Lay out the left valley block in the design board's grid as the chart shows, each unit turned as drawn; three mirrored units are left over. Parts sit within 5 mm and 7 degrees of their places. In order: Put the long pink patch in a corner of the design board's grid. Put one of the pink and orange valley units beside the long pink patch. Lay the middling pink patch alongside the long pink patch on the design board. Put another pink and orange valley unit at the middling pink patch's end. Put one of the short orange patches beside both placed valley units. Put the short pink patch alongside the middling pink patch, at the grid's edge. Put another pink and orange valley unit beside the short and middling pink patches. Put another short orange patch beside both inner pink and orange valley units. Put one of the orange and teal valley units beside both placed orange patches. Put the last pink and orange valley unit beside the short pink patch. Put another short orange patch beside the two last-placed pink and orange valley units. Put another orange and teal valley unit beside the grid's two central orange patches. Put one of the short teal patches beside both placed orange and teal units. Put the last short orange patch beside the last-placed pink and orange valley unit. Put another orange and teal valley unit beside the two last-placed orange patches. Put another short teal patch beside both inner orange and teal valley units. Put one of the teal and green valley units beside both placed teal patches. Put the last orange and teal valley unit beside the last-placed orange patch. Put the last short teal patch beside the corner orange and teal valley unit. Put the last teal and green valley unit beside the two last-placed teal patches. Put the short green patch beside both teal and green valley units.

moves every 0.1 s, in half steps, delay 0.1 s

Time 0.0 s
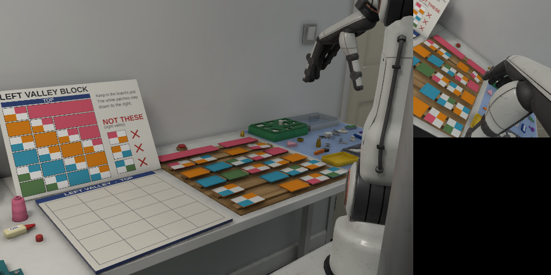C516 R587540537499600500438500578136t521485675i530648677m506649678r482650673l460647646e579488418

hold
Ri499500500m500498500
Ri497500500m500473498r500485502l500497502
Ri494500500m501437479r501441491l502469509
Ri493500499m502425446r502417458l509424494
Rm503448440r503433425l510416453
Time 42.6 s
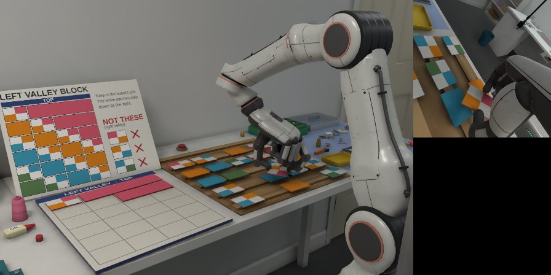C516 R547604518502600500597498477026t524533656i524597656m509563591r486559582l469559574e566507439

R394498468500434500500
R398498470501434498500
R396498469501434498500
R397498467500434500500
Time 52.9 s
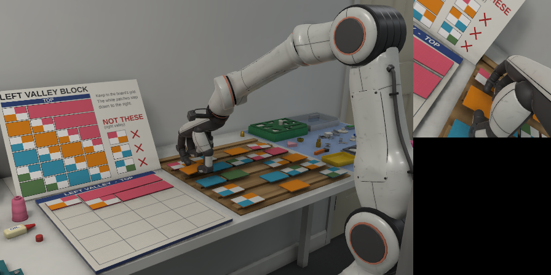C516 R490608534501600499440501580026t523532655i524597656m509562594r486558584l469558576e570504433

R430478437504498501500
R421490427503498503500t500505499m500501499r499502498
R415496425503498503500
R415498425503500503500
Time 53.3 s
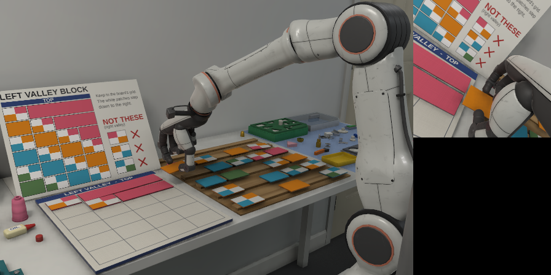C516 R474604520499600502440498580026t524532655i524597657m509563592r485559582l469559575e568504429

R415498425502500505500
R416498423502498505500
R418500424502498505500
R418502424504498506500
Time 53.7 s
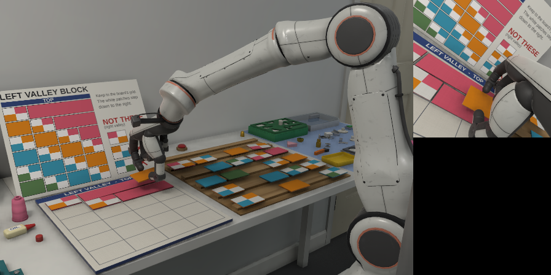C516 R456604504497600505440495580026t523532655i524597657m509563592r485560581l469559575e563505427

R415504425505498504500
R415508425503498503500
R415512425502498505500
R419512426
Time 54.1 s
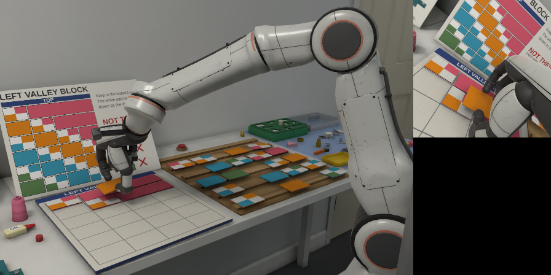C516 R437605487495600508439491579026t523532655i524597657m509563592r485560581l469559575e553507426

R429512432503500503500
R440512445503500503500
R460510463
R481504482
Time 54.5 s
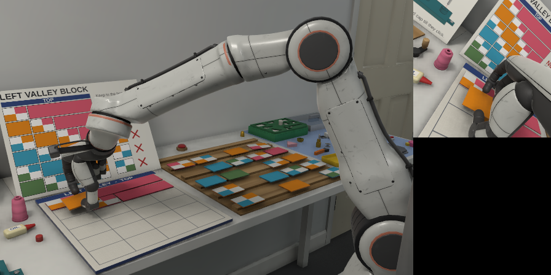C516 R422608474493599510439488579026t523532655i524597657m509563592r485560581l469559575e544511424

R496500494
R501498498499498502500
hold
hold
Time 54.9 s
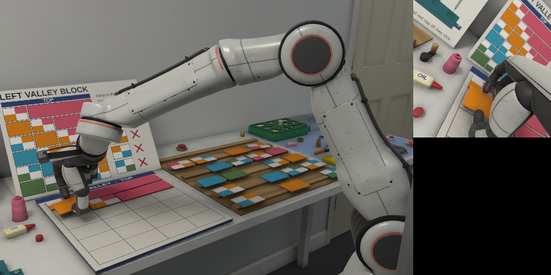C516 R420609473493599510439488578026t523532655i524597657m509563592r485560581l469559575e543511424

hold
hold
R504498501
hold
hold
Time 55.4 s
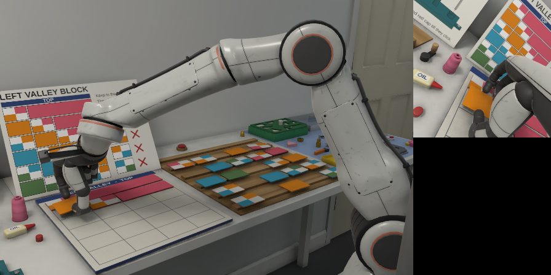C516 R421609473493599510439488578026t523532655i524597657m509563592r485560581l469559575e544511424

hold
R502500501500502500500
R500504500498502499500
R500508500
R502508501
R504506501
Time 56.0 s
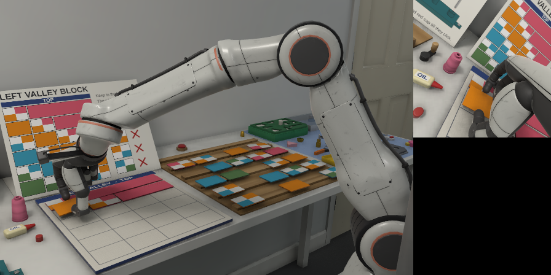C516 R420610473493599509440489579026t523532655i524597657m509563592r485560581l469559575e542512424

R502506501
R503506499
R503506499t500504499i500496499
Rt500501500i500499500
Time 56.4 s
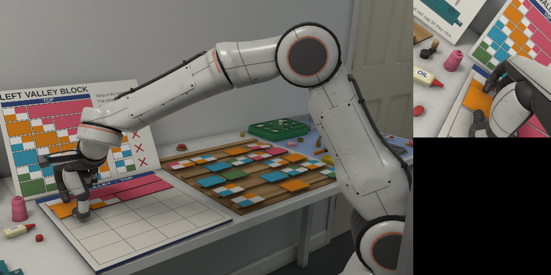C516 R420612473493599509440489579026t523532655i524597657m509563592r485560581l469559575e542512424

Rt500499500i500501500
Rt500498500
Rt500497500i500502500
Rt500496502i500503500
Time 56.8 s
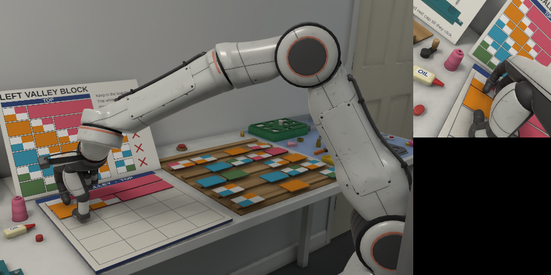C516 R420612473493599509440489579027t523532655i524598657m509563592r485560581l469559575e542512424

hold
Rt499497502
Rt499496502
Rt499496501
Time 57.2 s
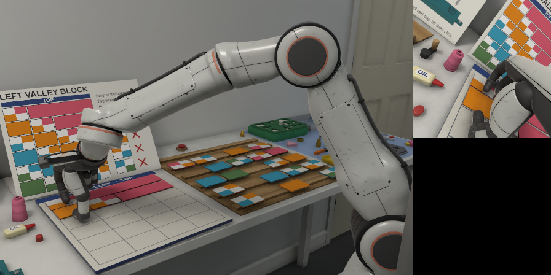C516 R420612473493599509440489579031t523529656i524601657m509563592r485560581l469559575e542512424

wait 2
R503494499t500497501
R504486500t499493506i499504505m500500501r501499501l500500501
R509474504t496496507i498504506m500499507r501498506l500498505
R515466512t498501503m500500509r501499506l500499504
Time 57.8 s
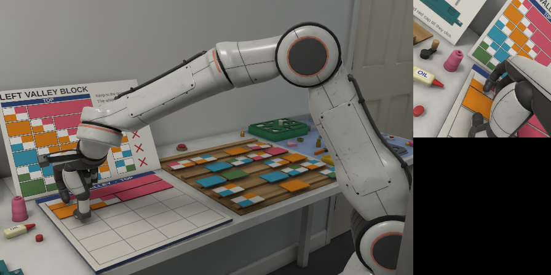C516 R421611473493599509440489579038t522524660i523604660m509563593r486559582l469558575e543512424

R534464528t501504500m500500508r500499503l500500504
R555470542t501504499m500499506r499500503l501500502
R571478555498500499500t501502499m500499504l500500502
R580488565m500500503r500500503l500500502
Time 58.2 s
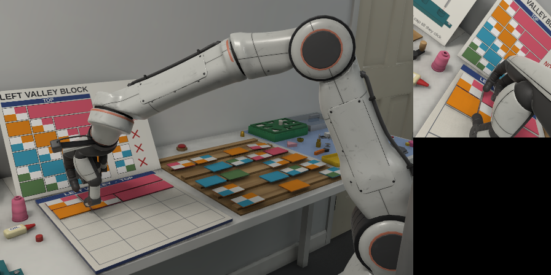C516 R429604480493599509439488579034t521528662i522605663m509562603r486558588l469557580e552508425

R583494568r500500503l500500502
R586496567499502497500r500500503
R588498568r500500503l501499501
R584498566499500497500l501499501
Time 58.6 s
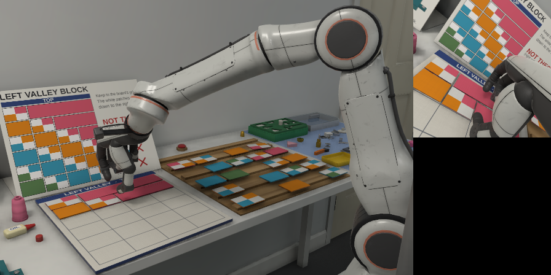C516 R447603495494600508440490579034t522529661i522605663m509562605r486558592l469557583e562505425

R585498569l501499501
R585498569499500497500l501499501
R586498567
R586498567497502497500
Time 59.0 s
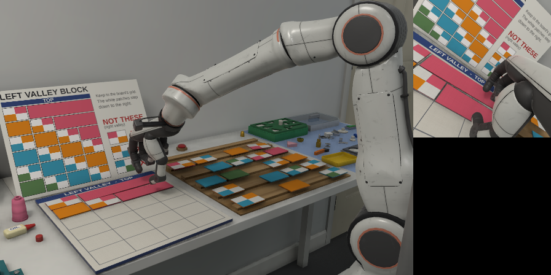C516 R464603509495600506439492579034t522529661i522605663m509562605r486557594l470556584e569503426

R585496569
R585498569499500497500
R585498569499500497500
R586498567499500497500
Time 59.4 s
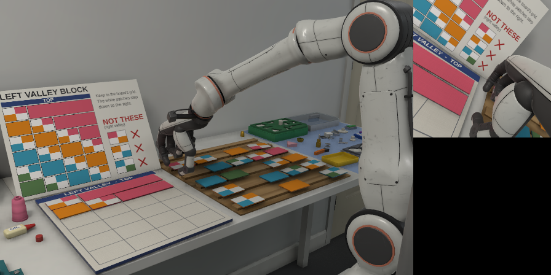C516 R482603524496600504439494579034t522529661i522605663m509562605r486557594l470556584e573503427

R584498566499500497500
R586498567499502497500
R585500569499502497500
R586500567500500496500
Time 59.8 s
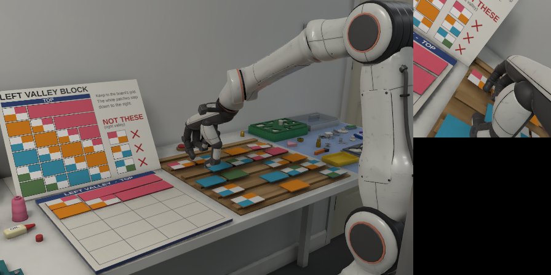C516 R500603539497600502439496579034t522529661i522605663m509562605r486557594l470556584e574504432

R584498566500500496500
R586498567499500497500
R586500567499500497500
R586500567499500497500
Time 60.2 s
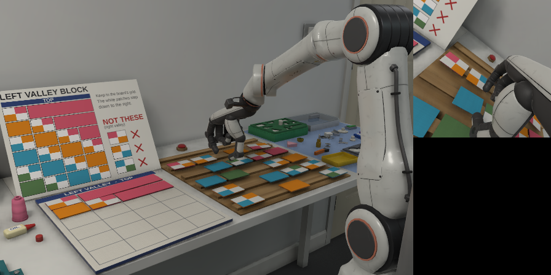C516 R518603554498600501439498579034t522529661i522605663m509562605r486557594l470556584e575506440

R582500566499502497500
R584500566499502497500
R583502564
R584504566501500498500
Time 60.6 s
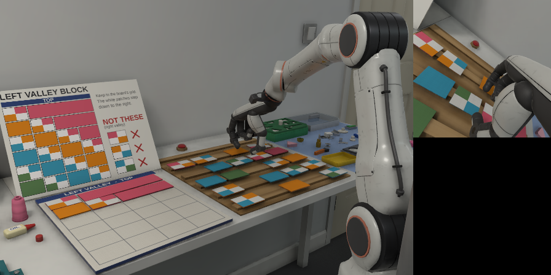C516 R536604569500600499439500579034t522529661i522605663m509562605r486557594l470556584e578509451

R582506566
R583506564501500498500
R577506557
R561506547501502498500
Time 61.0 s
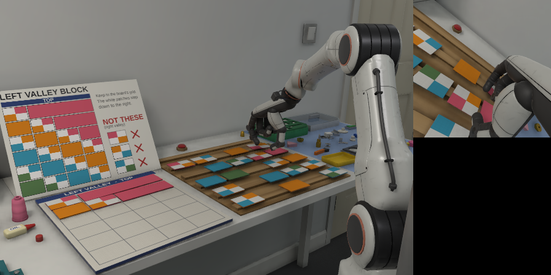C516 R554605583500600499439501579034t522529661i522605663m509562605r486557594l470556584e582516463

R540504530
R518502513
R507498505
hold
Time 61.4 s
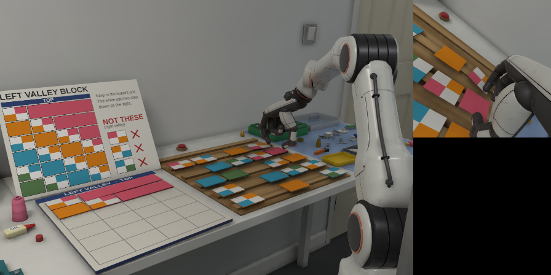C516 R561606590501600498439502579034t522529661i522605663m509562605r486557594l470556584e584519467

R499498497
R499498497500500500500
hold
hold
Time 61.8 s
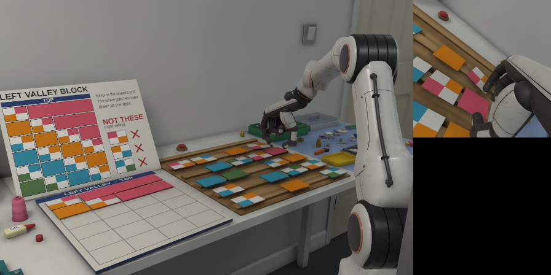C516 R561606590501600498439502580034t522529661i522605663m509562605r486557594l470556584e584519467

hold
hold
R498498495
hold
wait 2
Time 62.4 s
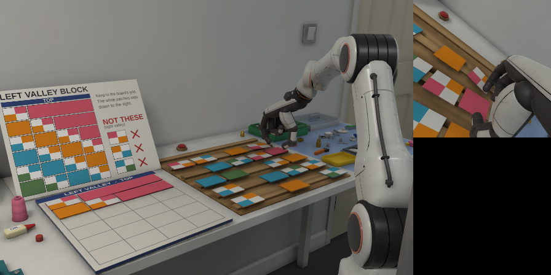C516 R561606589501600499439502580034t522529661i522605663m509562605r486557594l470556584e584518467

R499510497
R498520495
R498524495
R501516498t501503495i501497495
R501512498t501505494i501495494
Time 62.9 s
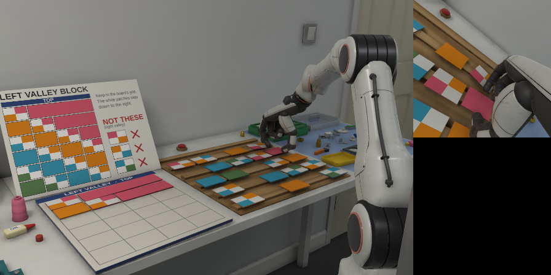C516 R560611589501600498439502580033t522529661i522605662m509562605r486557594l470556584e584519468

R501508498t501504495i501495495
R501504498t501503498i501496498
R501504498i501496499
Rt500499501i501495500
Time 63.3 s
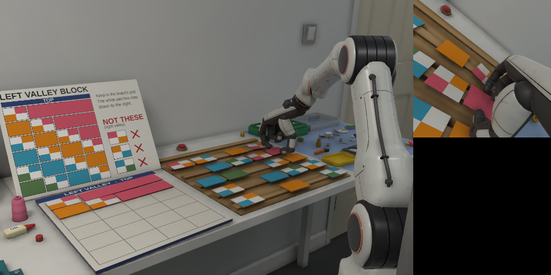C516 R561613589501600498439502580026t524533655i524599656m509562605r486557594l470556584e584519468

Rt499500502i500499500m500500499r500500499
Rt499502501i500497499m500500495r500500496l500500497
Rt500503501i500498499l501500496
Rt500504498i500497499m500500495r500500496l501501496
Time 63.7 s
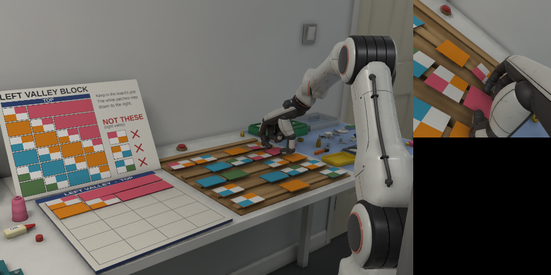C516 R560613589501600499439502580026t523533656i524597656m509562602r486557591l470556582e584519468

R499494497m500500496r500500496l501501496
R500486496m500500496r500500496
R497474492m500500496r500501496l500501497
R489466485m500500496r500501496l500501497
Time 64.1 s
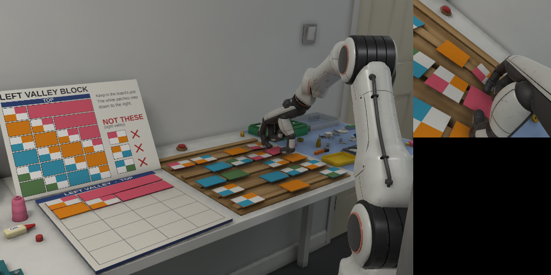C516 R560611589501600498439502580026t523533655i524598656m509562596r486557586l470557578e584518467

R469466469m500501496l500501497
R453468450502498501500r499501498l500501498
R440478434
R432486425502500501500t501503499r499502499
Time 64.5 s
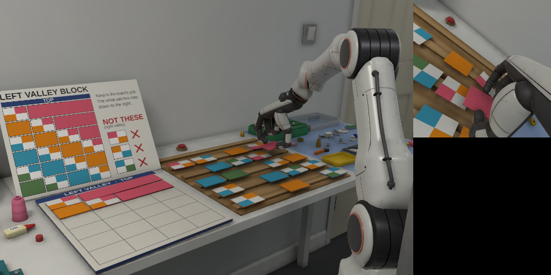C516 R553605581500600500439501579026t523533655i524598656m509563592r486558583l469558574e581512457

R427494423501500503500
R426496420501500503500
R427498421501498503500t501505498i501495499r500501499
R427498421503498503500
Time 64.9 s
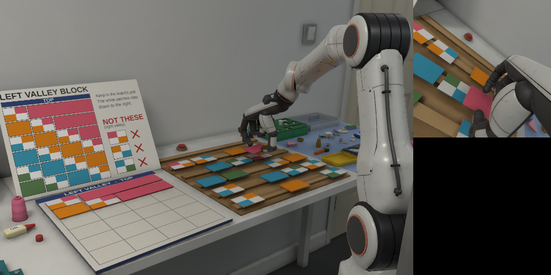C516 R537604564499600502439498579026t524533655i524598656m509563592r485560582l469559574e578506443

R427498421503500503500
R427498421503500503500
R429498424
R427498423501498503500
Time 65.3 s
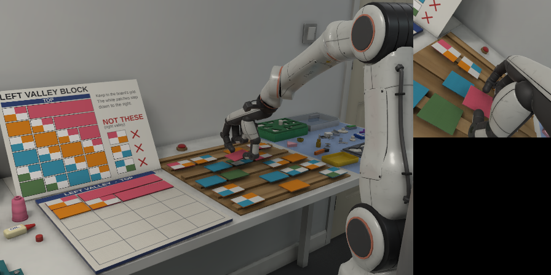C516 R522604548498600505439495579026t524533655i524598657m509563592r486560581l469559574e578503430

R427498421502498505500
R429498422
R429498422501498503500
R426500420501498503500
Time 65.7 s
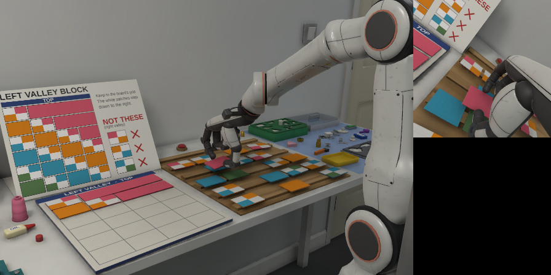C516 R506604531496600507439492579026t524533655i524598657m509563592r486560581l469559574e580502420

R427504423502500505500
R427508423
R427510423500500504500
R429514424
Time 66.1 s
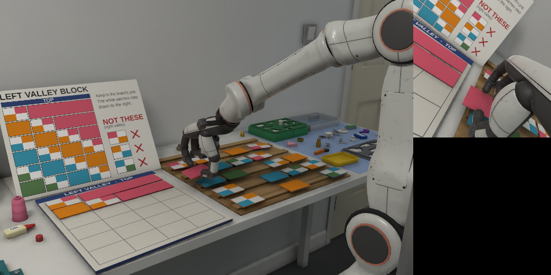C516 R490605514494599509439489579026t524533655i524598657m509563592r486560581l469559574e582502416

R437514431499498502500
R447514441499498502500
R466510461
R482508480499500502500
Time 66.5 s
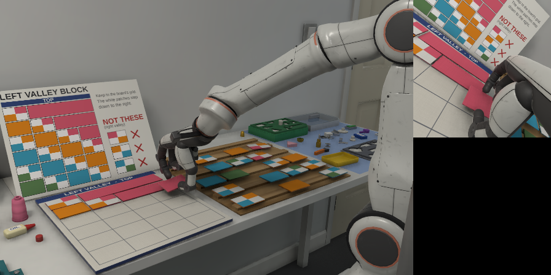C516 R478608500493599510439488578026t524533655i524598657m509563592r486560581l469559574e580502417

R494504493
hold
hold
R503498499499500502500
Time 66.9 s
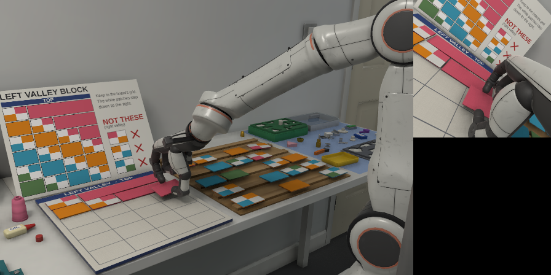C516 R476609499493599510439488578026t524533655i524598657m509563592r486560581l469559574e580502417

hold
hold
hold
hold
R501500503
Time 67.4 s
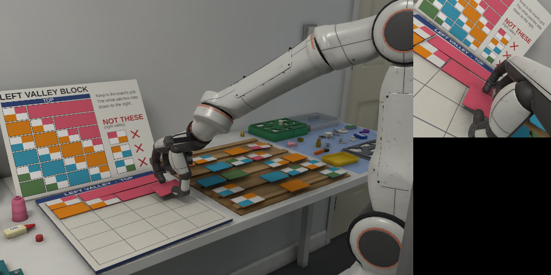C516 R476609499492599510439487578026t524533655i524598657m509563592r486560581l469559574e580502417

hold
hold
R502498501
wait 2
R502502501
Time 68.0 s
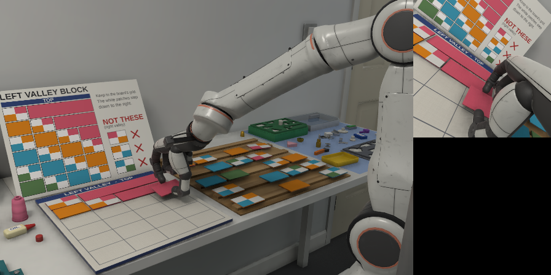C516 R476609499492599510439487578026t524533655i524598657m509563592r486560581l469559574e580502417

R500506500
R500508500
R500508500
R503510499
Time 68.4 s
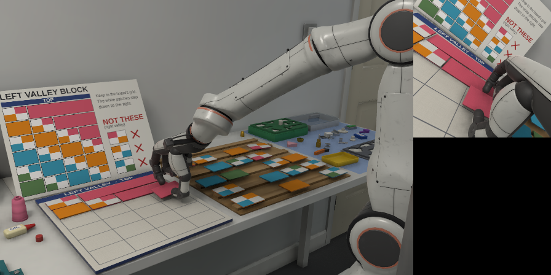C516 R476611499492599510439487578026t524533655i524598657m509563592r486560581l469559574e579502418

R503508499
R502506501
R502506501t499503499i500496499
Rt500501500i500499500
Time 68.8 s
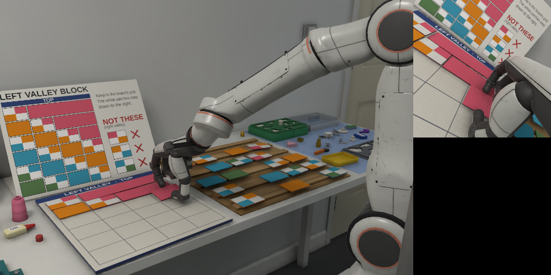C516 R476612499492599510439487578026t524533655i524598657m509563592r486560581l469559574e578502418

Rt500499500i500501500
Rt500498500
Rt500497500i500502500
Rt500496502i500503500
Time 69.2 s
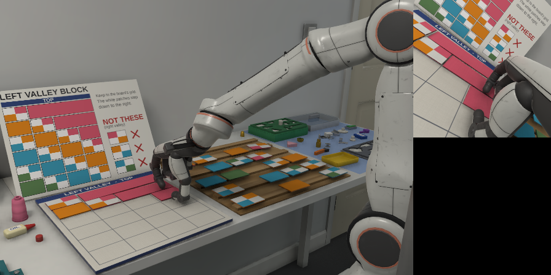C516 R476613499492599510439487578028t524532654i524599657m509563592r486560581l469559574e578502418

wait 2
R503502499t500497502
Rt500496502
Rt499496502
hold
